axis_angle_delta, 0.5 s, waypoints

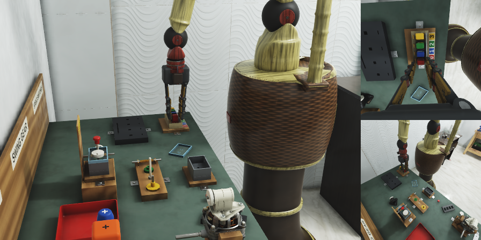R 405 6 71, 1 0 -100, -100 -7 -1, 30. Camera 558 1353 605, -12 -92 -38, -99 13 0

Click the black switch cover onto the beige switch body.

position: 0.0 0.6 3.6; rotation: 0.09 0.86 0.51 0.6; gripper: 6.8
